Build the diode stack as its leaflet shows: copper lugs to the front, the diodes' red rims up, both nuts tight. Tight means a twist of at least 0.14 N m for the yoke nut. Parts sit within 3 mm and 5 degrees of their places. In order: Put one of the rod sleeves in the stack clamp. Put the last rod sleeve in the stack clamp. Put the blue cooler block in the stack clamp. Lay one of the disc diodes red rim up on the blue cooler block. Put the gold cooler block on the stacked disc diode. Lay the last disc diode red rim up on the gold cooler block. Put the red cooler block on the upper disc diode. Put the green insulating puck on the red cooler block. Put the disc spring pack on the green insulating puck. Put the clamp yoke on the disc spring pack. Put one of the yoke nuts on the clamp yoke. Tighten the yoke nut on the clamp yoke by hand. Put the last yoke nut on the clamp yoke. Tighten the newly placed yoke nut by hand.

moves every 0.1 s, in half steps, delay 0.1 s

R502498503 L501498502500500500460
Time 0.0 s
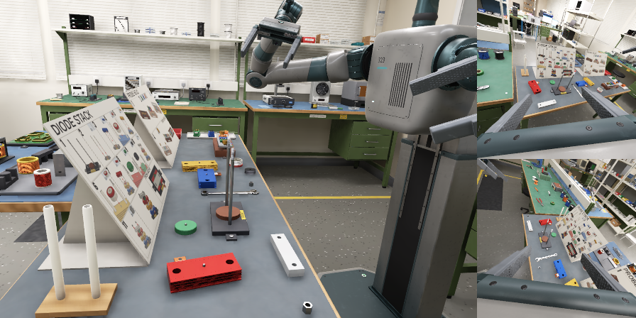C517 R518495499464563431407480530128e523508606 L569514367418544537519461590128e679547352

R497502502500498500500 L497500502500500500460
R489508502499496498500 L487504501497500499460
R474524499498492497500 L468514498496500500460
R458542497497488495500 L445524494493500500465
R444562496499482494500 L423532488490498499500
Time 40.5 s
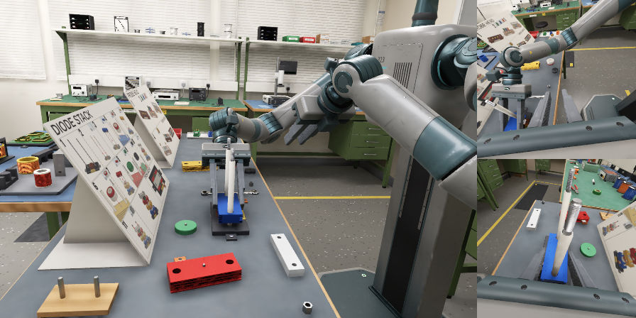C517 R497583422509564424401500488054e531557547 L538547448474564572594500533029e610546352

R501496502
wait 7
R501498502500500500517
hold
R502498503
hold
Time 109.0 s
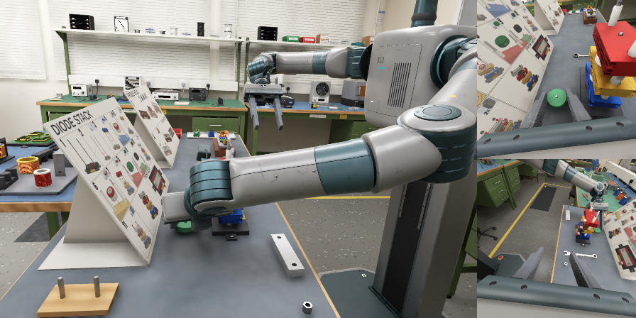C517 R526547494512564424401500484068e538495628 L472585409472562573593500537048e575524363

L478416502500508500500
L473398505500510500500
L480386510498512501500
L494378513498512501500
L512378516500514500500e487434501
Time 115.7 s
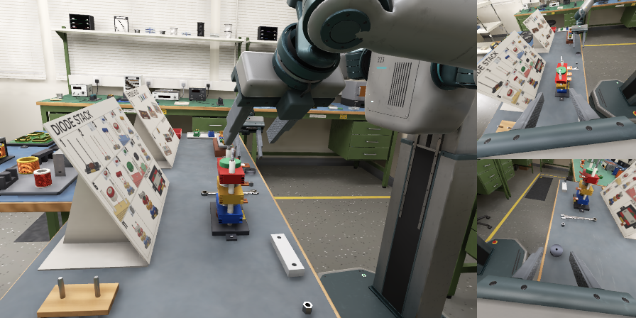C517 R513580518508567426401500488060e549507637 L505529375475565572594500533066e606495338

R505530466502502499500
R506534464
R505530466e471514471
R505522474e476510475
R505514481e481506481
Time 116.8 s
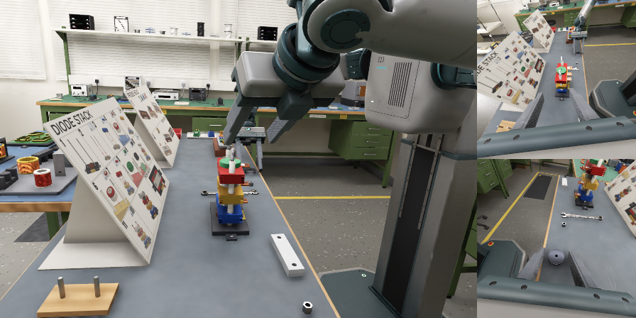C517 R514589509508567426401500489060e543511630 L505529375475565572594500533066e606495338

R501498502500500500460
R501498502500500500490
R501498502500500500490
R503498501500500500490
hold
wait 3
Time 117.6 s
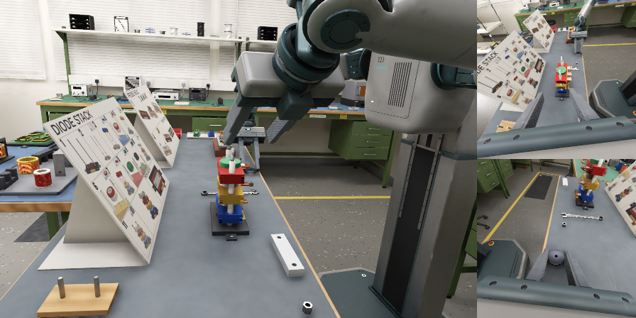C517 R514589509509567427401500489039e543511630 L505529375475565572594500533066e606495338

hold
R500488500
R501476497
R498454489
R497438476
R493420453
R490412433
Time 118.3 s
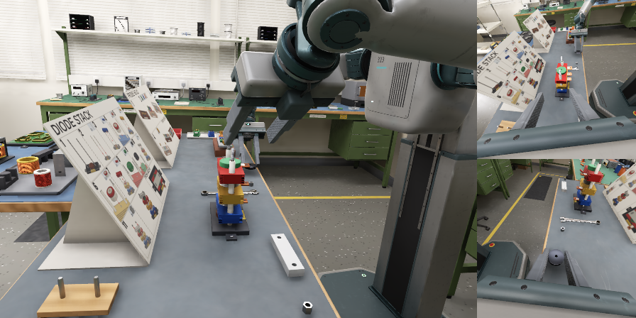C517 R514581507509567427401500489039e540507629 L505529375475565572594500533066e606495338

R486408419e446460449
R484408416e443460441
R485410413498500501500e444454438
R485410413e445458428
R486412411
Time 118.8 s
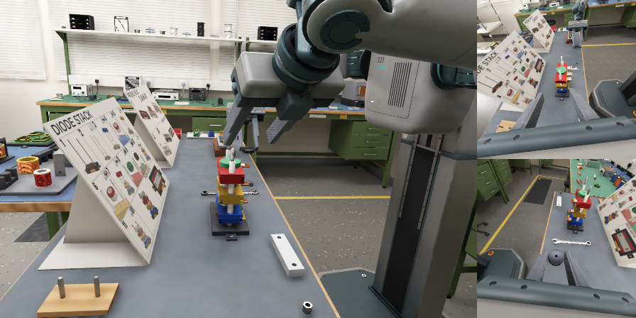C517 R510561488509567427401500489039e528498616 L505529375475565572594500533066e606495338

R485412409
R485418406
R481420404
R482424401
R481426399e461458404
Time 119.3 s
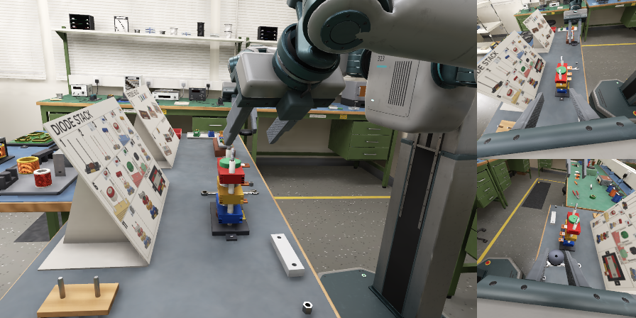C517 R506543467509567427401501489039e518489598 L505529375475565572594500533066e607494338

R482432396e465456400
R481438395
R480448390
R480462386
R479484384
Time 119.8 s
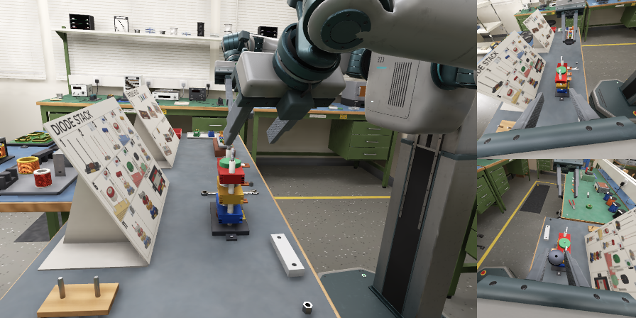C517 R502529443509567427401501488039e511481574 L505529375475565572594500533066e607494338

R479508389
R484542407
R487568433
R493582465
R498582489
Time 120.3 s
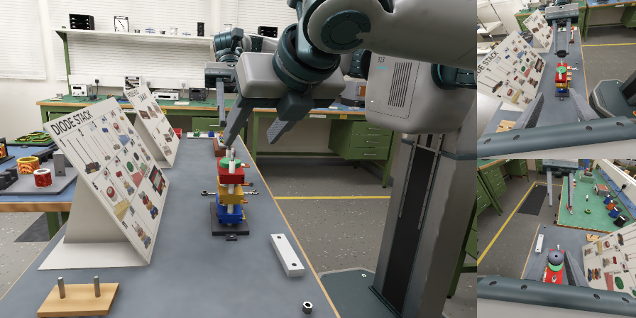C517 R498536421509567427401501488039e509487554 L505529375475564572594500533066e607494338

R499564503
R503544505e499522494 L502496503
R502522503e499508491
Re500504493
hold
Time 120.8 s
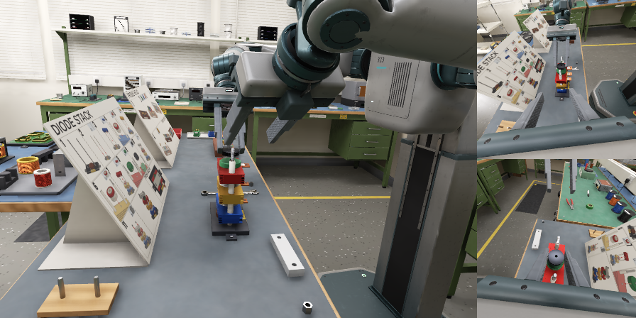C517 R497548420508567426401500489039e509492553 L505529375475565572594500533066e607494338

hold
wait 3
R503496505
hold
hold
hold
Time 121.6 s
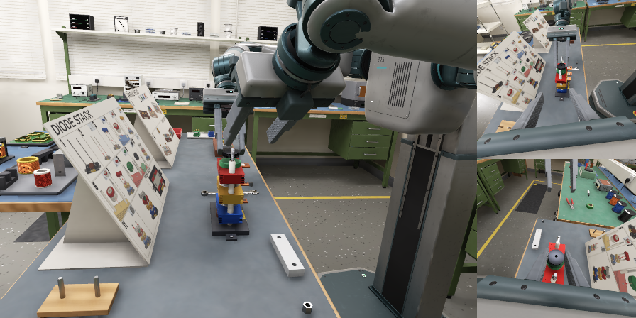C517 R497548421508567426401500489039e509492554 L505529375475564572594500533066e607494338

hold
R501498502
R501500502
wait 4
R503500501
R503504501
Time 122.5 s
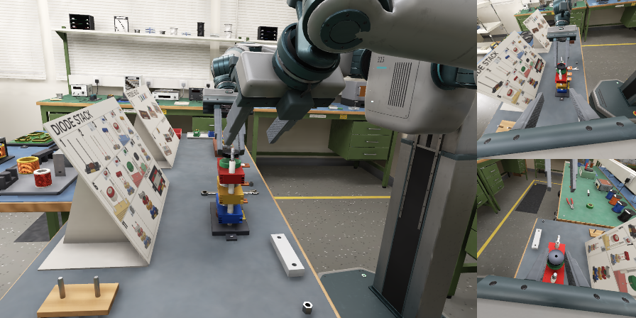C517 R497548420508567426401500489039e509492553 L505529375475564572594500533066e607494338

R503508501501500502500
R501510502
R502510503
R502508503
R502506503
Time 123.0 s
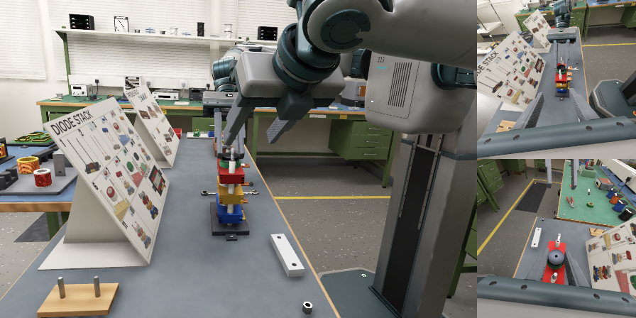C517 R497551420508568427401499489039e509493553 L505529375475564572594500533066e607494338

R502504503
R502502503
R502498503
hold
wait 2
R501498502500500500517
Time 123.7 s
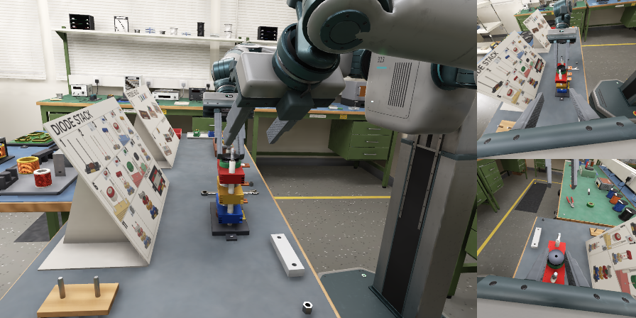C517 R497551420508567427401500489039e509493553 L505529375475564572594500533066e607494338

hold
hold
R504498502
R503496505 L504498502500500500490
R502490511 L508506502500502500500
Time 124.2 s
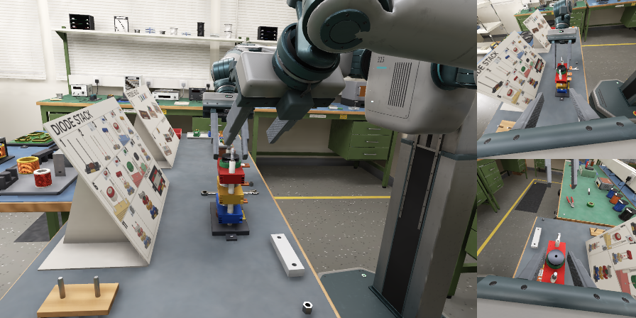C517 R497551420508568427401500489056e509493553 L505529375475564572594500533056e607494338

R499480522 L517518501
R499462540 L529540499500504500500
R496446559 L541560494498506501500
R493432574 L552584490497508499500
R493428581 L557598489497510499500
